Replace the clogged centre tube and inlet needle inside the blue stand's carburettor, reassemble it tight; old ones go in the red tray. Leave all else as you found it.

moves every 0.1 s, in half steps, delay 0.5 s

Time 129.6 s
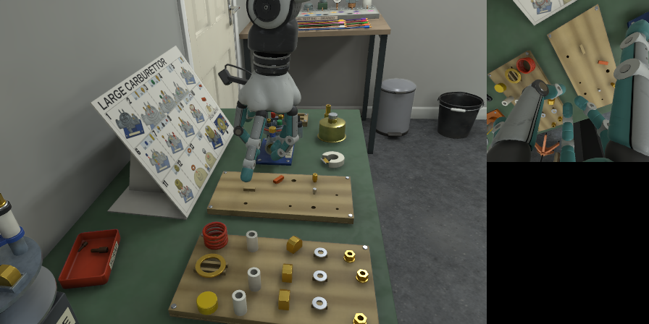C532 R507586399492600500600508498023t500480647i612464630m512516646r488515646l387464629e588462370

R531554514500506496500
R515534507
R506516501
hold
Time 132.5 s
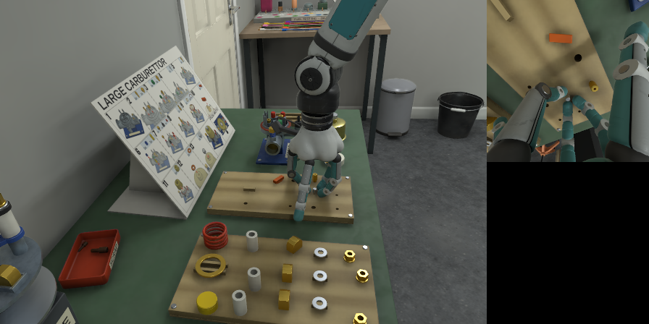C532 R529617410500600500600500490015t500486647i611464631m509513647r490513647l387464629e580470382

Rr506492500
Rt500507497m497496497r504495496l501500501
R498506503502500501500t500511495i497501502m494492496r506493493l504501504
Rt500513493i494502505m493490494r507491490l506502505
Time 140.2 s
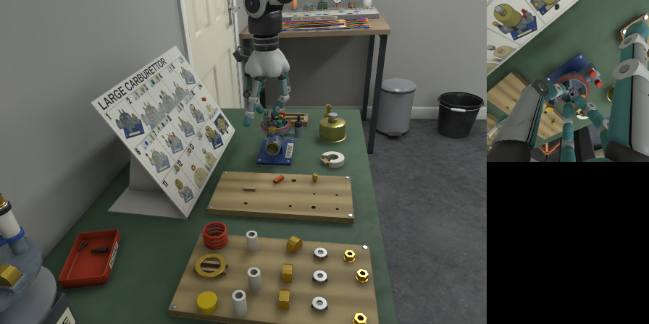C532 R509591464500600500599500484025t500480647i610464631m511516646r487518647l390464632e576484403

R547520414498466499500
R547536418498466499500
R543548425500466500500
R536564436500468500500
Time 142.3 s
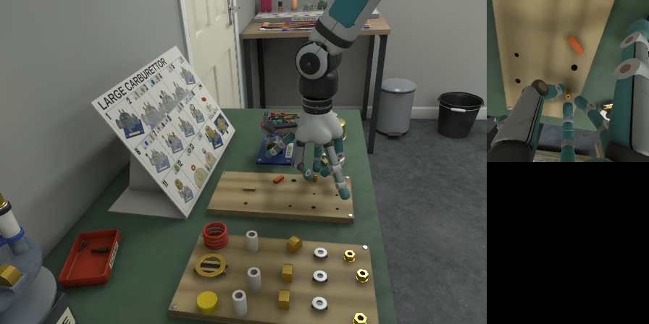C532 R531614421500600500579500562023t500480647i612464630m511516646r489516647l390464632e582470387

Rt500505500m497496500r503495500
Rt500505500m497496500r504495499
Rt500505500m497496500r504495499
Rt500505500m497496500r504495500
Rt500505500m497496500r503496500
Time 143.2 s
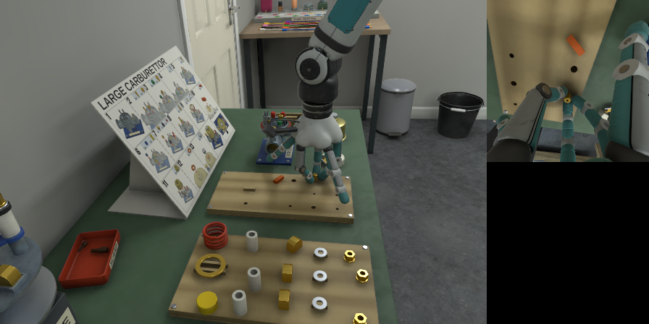C532 R532616422500600500579500562012t500486647i611464631m509512647r493510647l391464632e581471387

Rt500510495i495502504r506493496l504501503
Rt500510495i494502505m495494495r506492495l506502505
Ri494502505l504501503
Rt500509495i494502505r505491495l502501502
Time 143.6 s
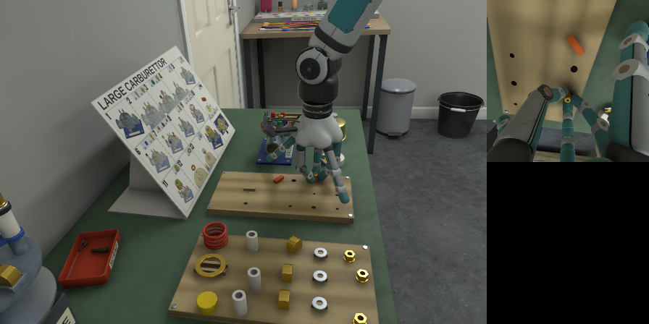C532 R532616422500600500579500562009t500486647i611464631m507509648r493510647l390464632e581471387

Ri494502504
Ri494502504
R501498498
R501496498i495502503l501500500
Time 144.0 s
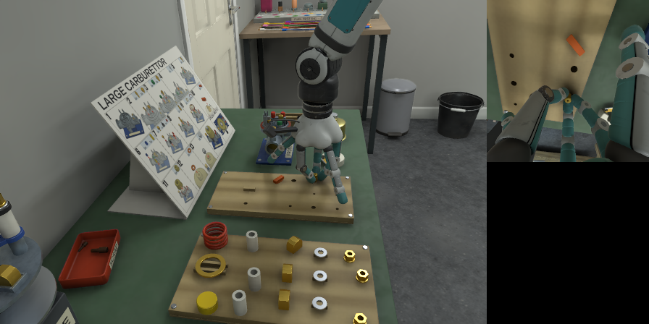C532 R532616422500600500579500562006t500489647i607465634m507509647r494509648l397466638e581471387

R502492501
R502484501i496501502r506491494l502501501
R502476501i497501502m495495496l505502503
R501458503500498500500
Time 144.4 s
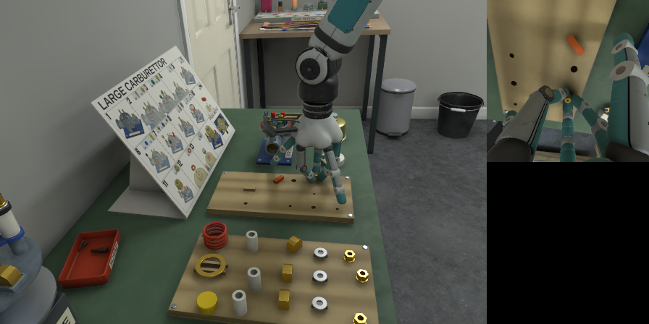C532 R532616422500600500579500562006t500489647i599468640m507509647r493509648l400467640e581471387

R498436511i498501501l505502503
R492422525500498500500i499500500l504501502
R483420544
R475428562500496500500i499500500r506490494l502501501
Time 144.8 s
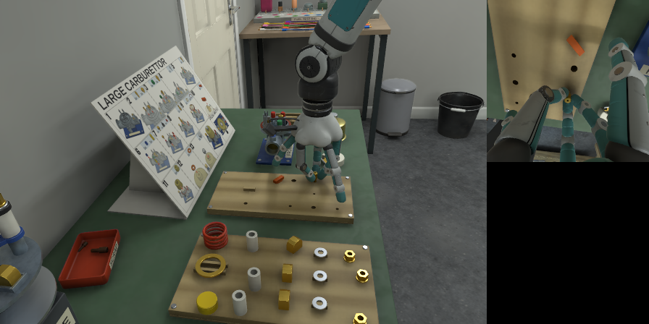C532 R531615421500600500579500562006t500489647i594469643m507509647r494509648l401468640e582470387

R469440575
R465454582500498500500i498501501l502501501
R465464586500498500500i498501501m495494496r506490493
R464476588500496500500t500510495r506489493
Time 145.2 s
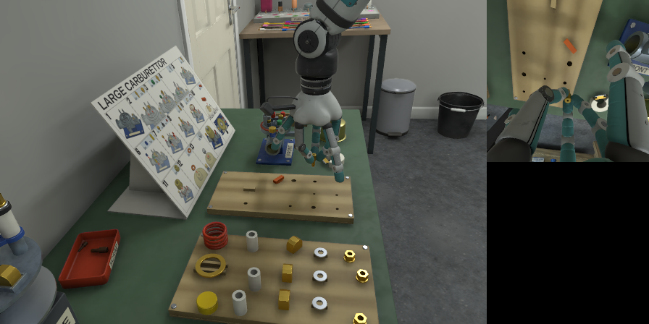C532 R530602424500600500578500563006t500489647i592470644m507509647r494508648l407470643e588466383

R463488590500496500500l502500500
R468504581
R476520563502498501500t500511494r507489493
R485530537502496501500t500512493m494494495r507488492
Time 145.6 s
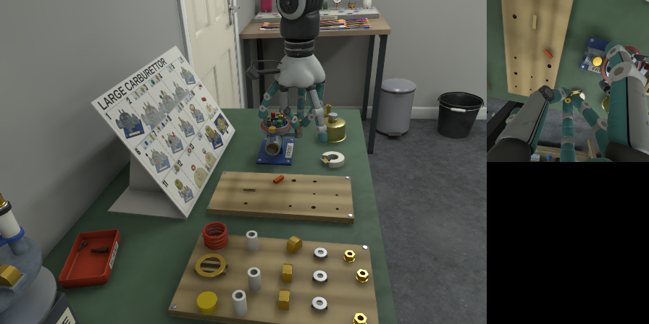C532 R523589440500600500576500565006t500489647i591470645m507509647r494508648l409471644e588467387

R493530515m494493495r508488492
R502520501
hold
Rr508487491
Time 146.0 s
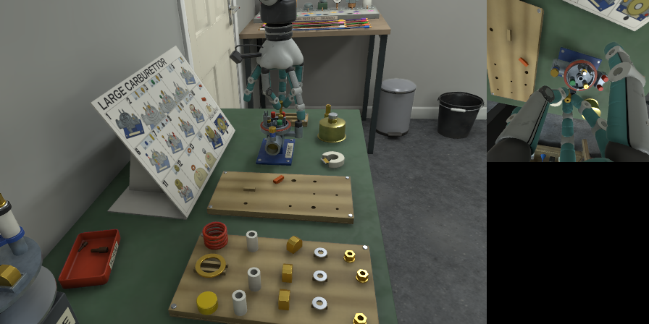C532 R515586459501600499575500566006t500488648i589471645m507509647r494508647l411471645e581476398

hold
hold
hold
hold
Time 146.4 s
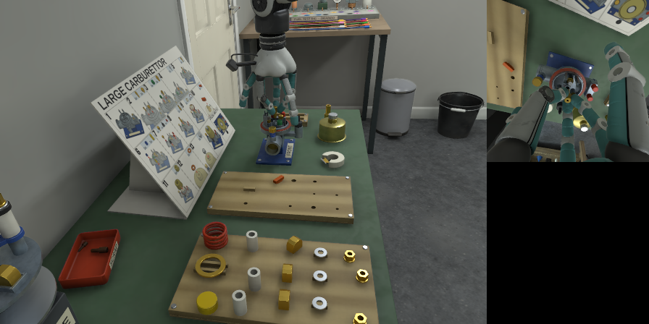C532 R513593464501600500574500568006t500489647i589471645m507509647r494508647l411471645e578482402

R501500498
hold
R501498498
hold
Rm494494496
hold
R504500500
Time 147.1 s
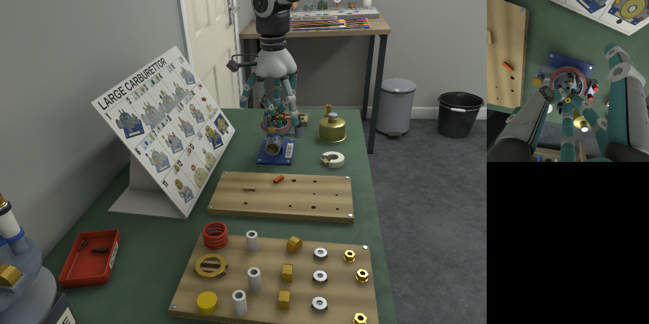C532 R513593464500600500574500568006t500489647i589471645m507509647r494508647l411471645e578482402

R504504500
R504506500
R503508499
R503510499
R503510499t501512493r508486490
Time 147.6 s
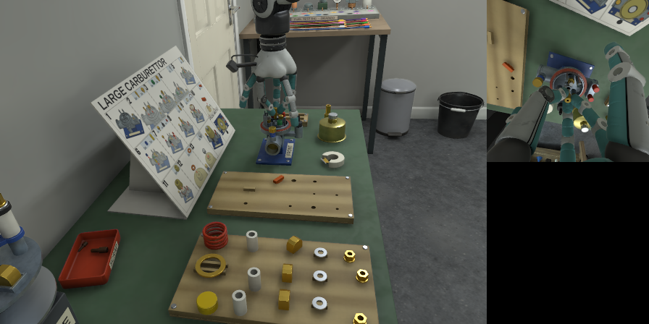C532 R513593464500600500574500568006t500489647i589471645m507509647r494508647l411471645e578482402

R503510499
R503510499
R503510499
R503510499
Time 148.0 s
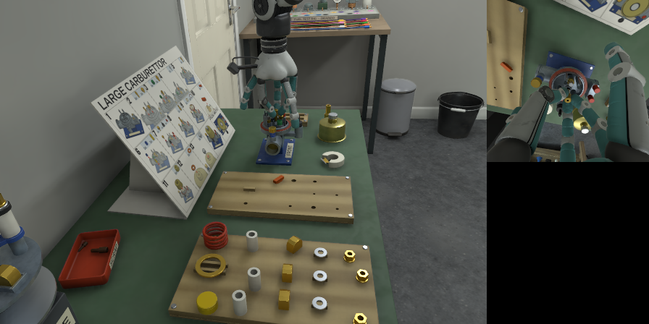C532 R513594464500600500574500568006t500489647i589471645m507509647r494508647l411471645e578482402

R503498499t501512493m494496497
hold
hold
hold
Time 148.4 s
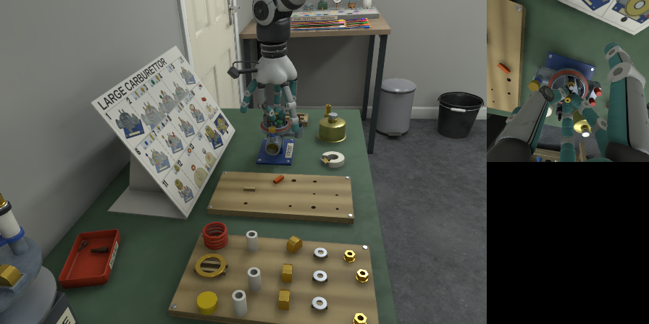C532 R513597464500600500574500568006t500488648i589471645m507508647r494508647l411471645e577483403

hold
hold
Rt501511494m495497497r506489493
Rt500505498m498499499r503495497
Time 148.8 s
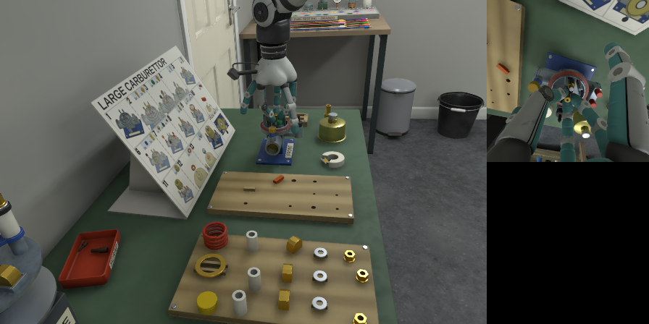C532 R513597464500600500574500568006t500488648i589471645m507508647r494507647l411471645e577483403

Rt500499500m500501500r500501500
hold
Rt500500499m500501500r499501500
Rt500500499m501502500
Rt500499499i503499499m501503500r498503500l497499499
Rt500496499i508497496m503506500r496506500l492497496
Ri513496492m502507500r495507500l487496493
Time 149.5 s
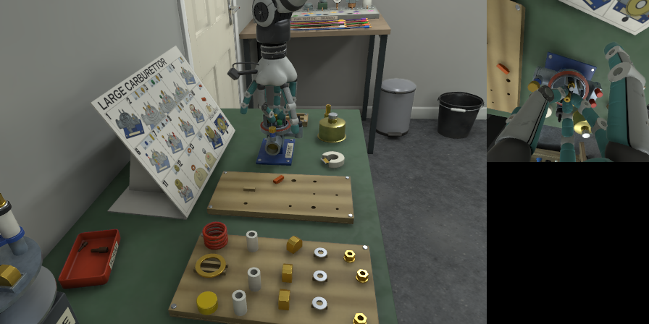C532 R513597464500600500574500568007t500486648i589471645m508508647r494508647l411471645e577483403

Rt500499500i513496492m502507501r495507501l487496492
R503498499t500501500i512496491m501507502r495506502l488496491
R505488499i510497492r495505502l490497492
R505478499i504499496m500505501l492498494
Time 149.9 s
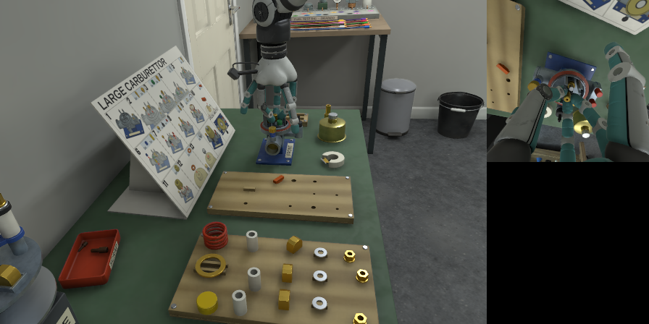C532 R513597464500600500574500568009t500485648i590471645m509508646r494508646l411471645e577483403

R503470499i507497493r496503502l494498496
R501468498m499500500r500499501
R501478498i507498493m499497500r502497500
Ri506498494
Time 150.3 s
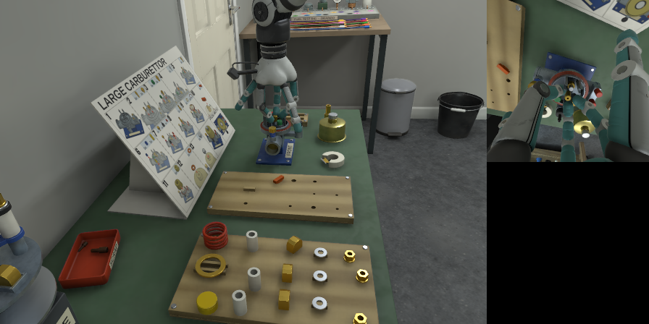C532 R513597464500600500574500568017t500483647i606466636m511512646r492513645l396466636e577483403

Ri504499496r502498499l498500498
Rr501499500
Rt500499500i504499496
R504490498499496502500t500496500i504499496m503503500r498503500l497499497
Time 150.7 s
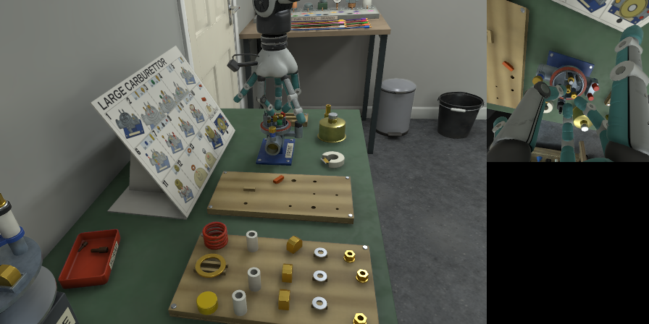C532 R513592464500600500574500568023t500483647i608465633m511517647r487517647l387463629e578481401

R509480493499490502500t500493500m505506500r496506500
R522474478500482500500t500490500m506508500r494509500
R537474462500474500500t500489499m507509500r493510500
R550482448500468500500t500489499m507510500r493510500l498499498
R560496443500466500500t500489500m507510500r493510500
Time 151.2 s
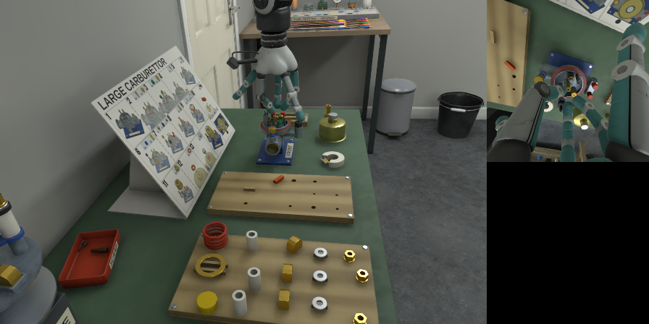C532 R513591464500600500574500568018t500483647i609464632m510514647r490514647l389464631e578481401

R565514446500466500500t500489500m507510500r493509500l499499499
R565528453500468500500
R562542463500468500500
R560554473498468499500t500499500
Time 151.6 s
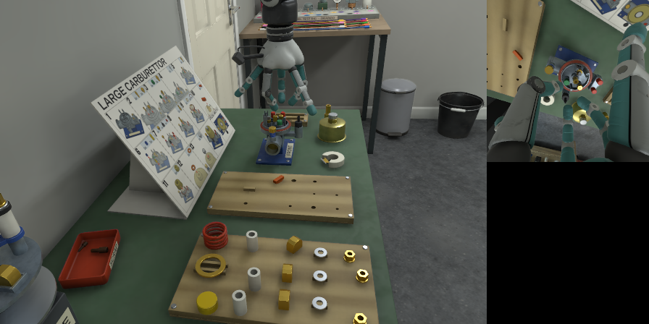C532 R517586459500600500564500577038t500472647i610465632m516521647r484522647l388464630e583475397

R555564486498470499500
R548570498500472500500
R537568508500476500500
R528564515500480500500
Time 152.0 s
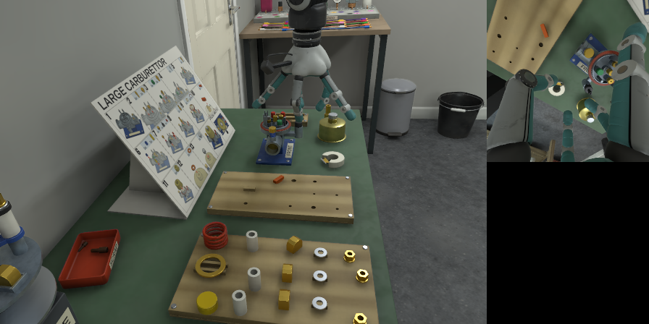C532 R531589447499600500542500591065t500459646i610465632m524532647r476532647l387463629e591467390

R519548516500484500500
R512530512500490500500
R506514506
hold
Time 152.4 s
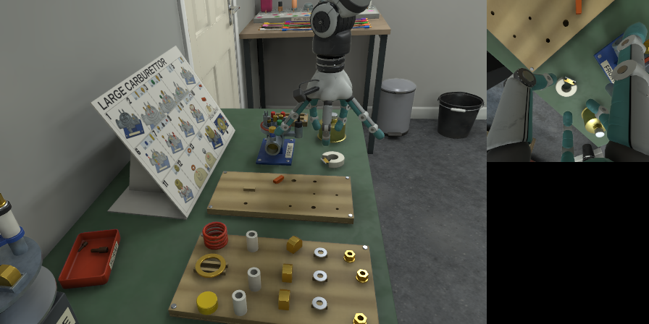C532 R542603444500600500520500598068t500458646i610465632m525534647r475534647l387463629e592468392

hold
hold
hold
R500510500500498500500
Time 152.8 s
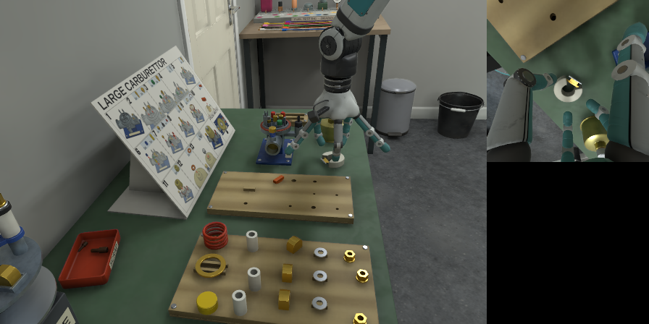C532 R547614447500600499508501600068t500458646i610465632m525534647r475534647l387463629e589472399

R500520500
R501524498
R502522497
R501512498
hold
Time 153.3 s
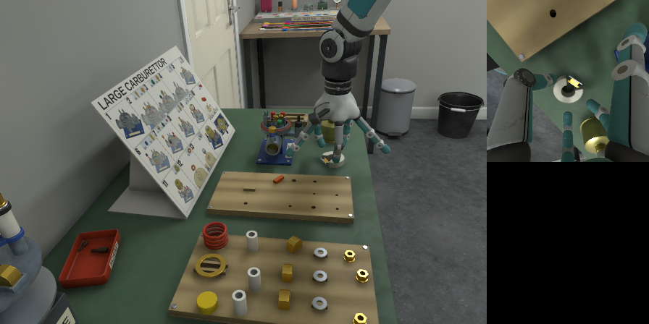C532 R547615447500600499507501600068t500458646i610465632m525534647r475534647l387463629e589473399

hold
hold
Rt500503500i503499497m498497500r502497500
Rt500505500m497496500r503496500
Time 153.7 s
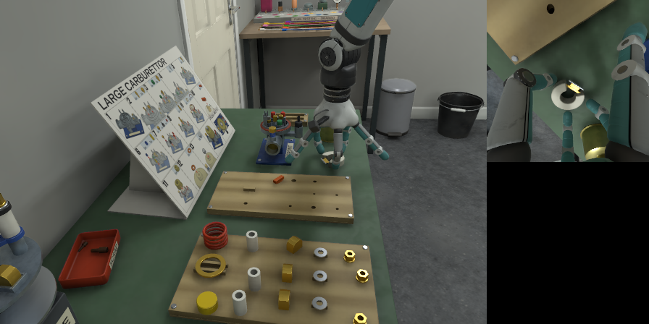C532 R547620447500600499507501600068t500458646i610465632m525534647r475534647l387463629e587475401

Rm497496500r503496500
Rt500504500m497496500r503496500
Rt500504500m497496500r503496500
Rt500504500m497496500r503496500
R501500498t500499500m500499500r503496500
Rt500502499m499498499r501499499
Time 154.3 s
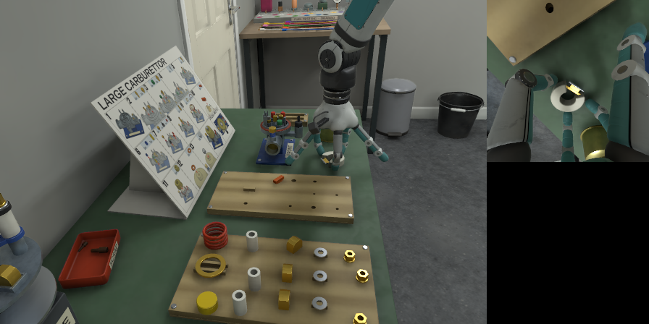C532 R547620447500600499507501600063t500461646i609465632m523532647r477532647l387463629e586476402

Rt500506498i501499499m497496498r503496498l502501502
Rt500511496i498501502m494493497r504494497l506502505
Ri495502504r505494497l507502506
Ri493502505r505493497l506502505
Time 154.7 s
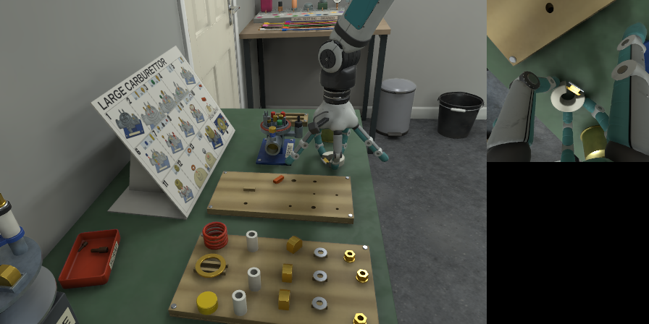C532 R546620447500600499507501600054t500464647i610465632m521528647r480527647l387463629e586476402

Ri494502505m495493497l506502505
Ri494502504l506502505
Ri494502504l506502504
hold
R503496499i496501503l503501502
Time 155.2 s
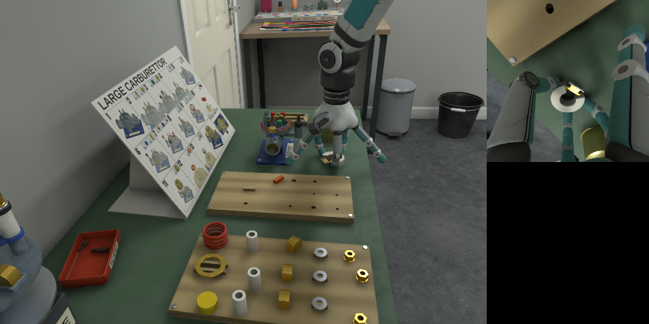C532 R546621447500600499507501600051t500466646i607465634m520528646r481527646l392465633e586476402

R503494499i496501502l505502503
R502492501i498501501l505502503
R500486500i501500499
R500476500i498501501l503501501
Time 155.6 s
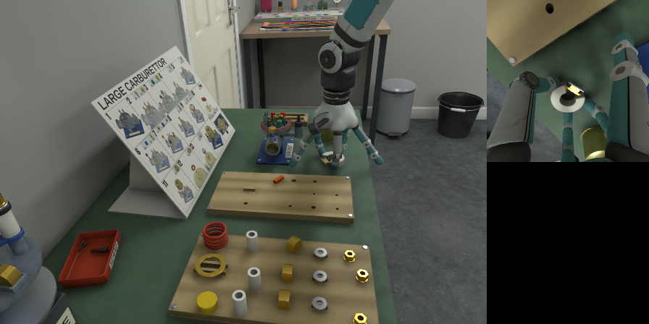C532 R546621447500600499507501600051t500466646i599468640m520527646r481527646l399467639e586476402

R500456500500504500500
R497432501500510500500l503501501
R491416504500514500500i498501501l504501502
R482406510500514500500
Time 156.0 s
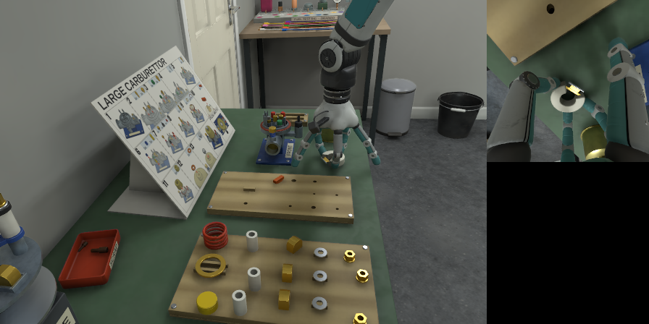C532 R547620447500600499507501600051t500466646i594469643m520527646r481527646l404469642e587475401

R469406516500516500500
R457412521500518500500i498500501
R446424528500518500500
R432440536500518500500
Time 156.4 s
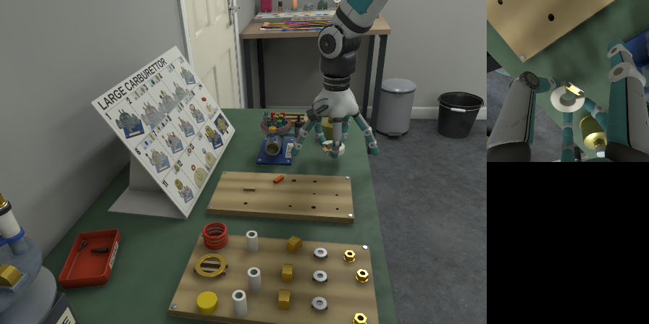C532 R546610447500600499510501599051t500466646i593470644m520527646r481527646l408470644e590471397

R420464540500520500500
R416488543500522500500
R424512538500522500500
R439536531502522501500
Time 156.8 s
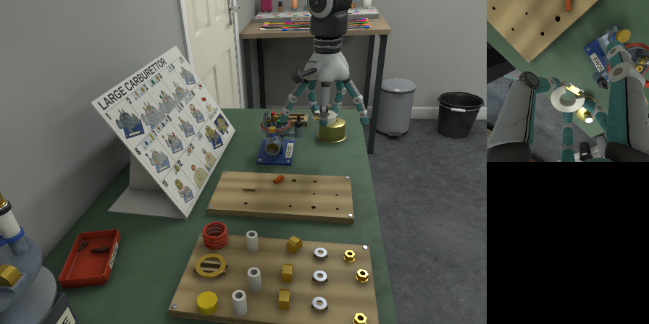C532 R539590450500600500522500597051t500466646i592471644m520527646r481527646l411471645e594466391

R463544520501516503500
R487536506
R500520500502502501500
R503506499
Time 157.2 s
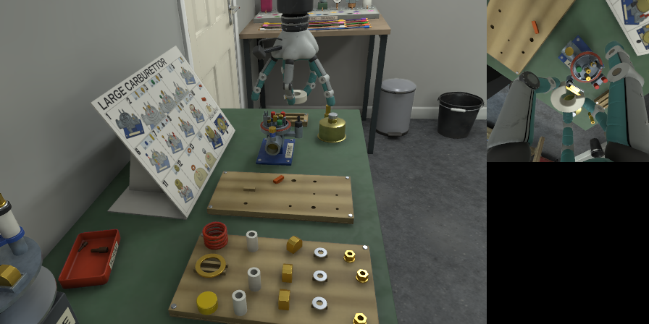C532 R522582459500600500537500593051t500466646i590470645m520527646r481527646l411471645e586472396

hold
R503500499
hold
hold
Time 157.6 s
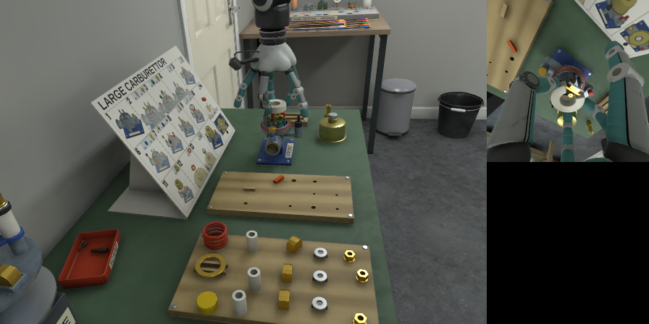C532 R512590464500600499548501588051t500466646i590470645m520527646r481527646l411471645e578481401

R503500499500502500500
R503504499500506500500
R503506499
R501506498
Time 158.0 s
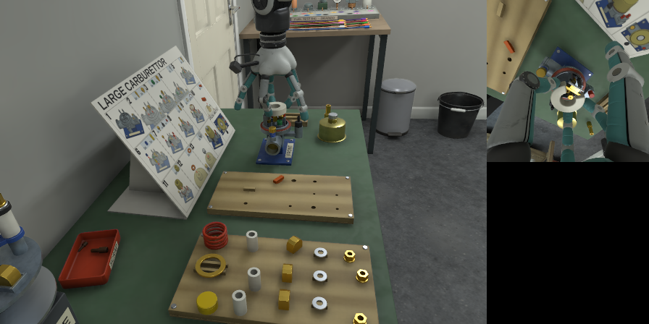C532 R513591464500600500548500588051t500466646i590470645m520527646r481527646l411471645e578481401

R501504498
R502504501
R502506501
R503506499
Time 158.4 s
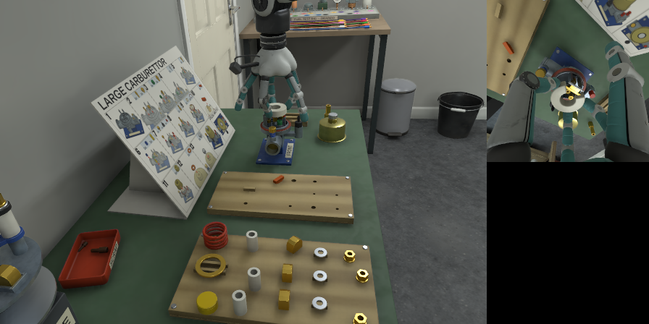C532 R513592464500600500550500586051t500466646i590470645m520527646r481527646l411471645e578481402

R503504499
R503502499
hold
hold
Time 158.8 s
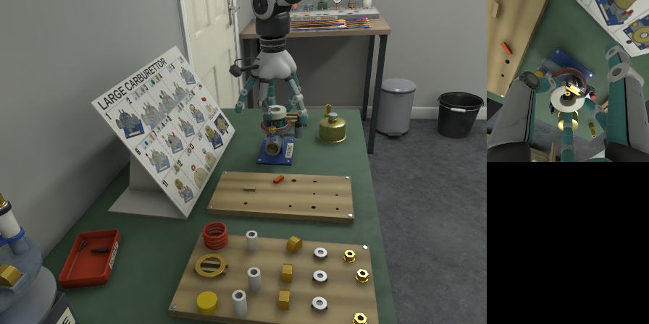C532 R513594464500600500550500586051t500466646i590470645m520527646r481527646l411471645e578482402

Rt500505499m498496499r502496499
Rt500499500m500499500r500499500
Rm500501500r500501500
Rm500501500r500501500
R501500498t500499500m500501500r499501500
Rm501501500r499501500
Rt500496500m503504500r497504500
Rt500497500r498503500
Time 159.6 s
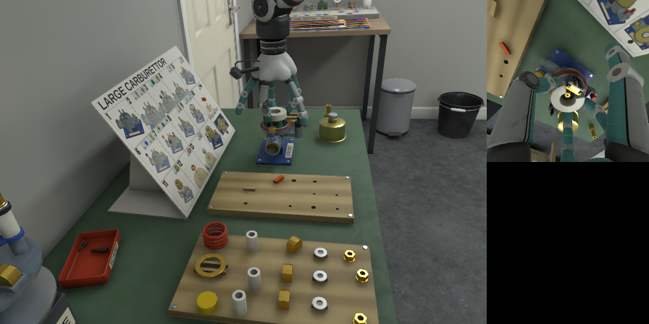C532 R513595464500600500550500586054t500464646i590470645m521528647r480527647l411471645e577482402

Ri509497495r497504500l490497495
Rt500499500i513496492l485495491
R503494499t500499500i513496492l485495491
R503488499i511497492l488496491
R503478499i509497493l490497492
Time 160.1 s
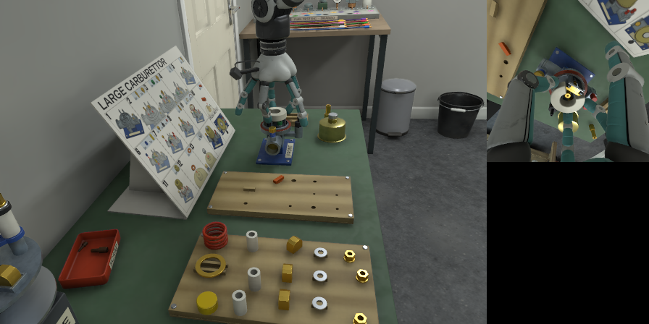C532 R513595464500600500550500586058t500463646i590470645m522530647r479529647l411471645e577482402

R502468501i507498494l496499496
R502466501i506498494
R501476498l496499496
R501486498i503499497
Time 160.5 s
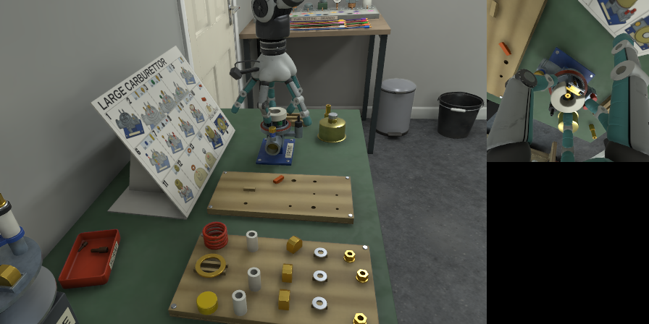C532 R513595464500600500550500586065t500460646i602467638m524533647r476533647l398467638e577482402

Ri502499498
R502496501l495498495
Ri504499496
R503498499
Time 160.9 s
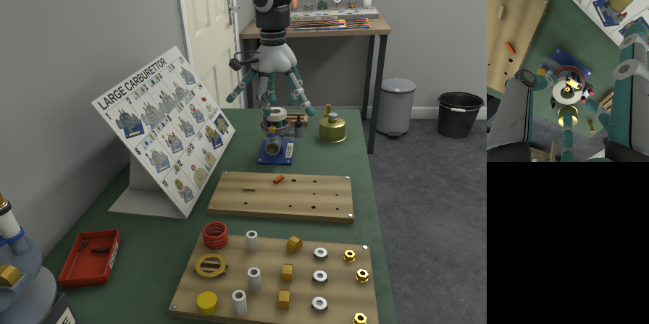C532 R513589464500600500550500586065t500460646i611464631m524533647r476533647l393465634e579480401

R502492497500494500500t500503500i503499497m498497500r502497500
R501482491500482500500t500506500m496494500r504494500
R500480472499466502500t500509500i502499498m494492500r506492500
R501486447499450502500t500510500m493491500r507491500
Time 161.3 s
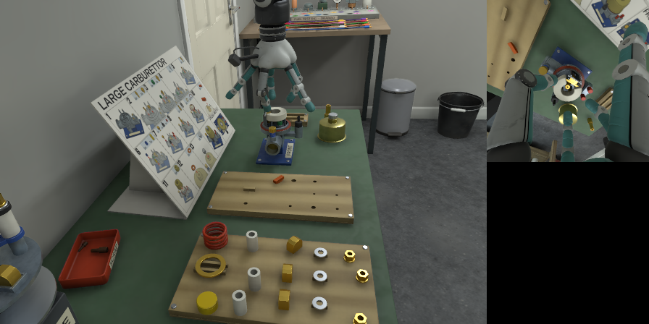C532 R513587464500600500550500586065t500460646i610464632m524533647r476533647l392465633e579480401

R500496426500440500500t500501500m499499500r501499500
R497512412500434500500t500504498i501500499m497496498r503496498l497499497
R497530407500434500500t500502500i502500498m498498500r502498500l496499496
R498544410500436500500t500503501m498496500r502496500
R498554417500436500500t500502502i502499498r502497501
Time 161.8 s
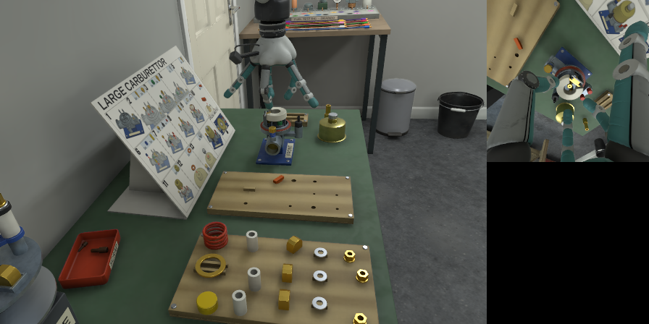C532 R512585461500600500538500593053t500466646i611464631m520528647r479528647l391465633e580478399

R499564427498436499500t500501500m499499500r501499500
R500572442498440499500t500506497i501499499m497496498r503496498l497499498
R500576458500444500500t500502500i502499498m499500500r500499500
R501564475499454502500l496499496
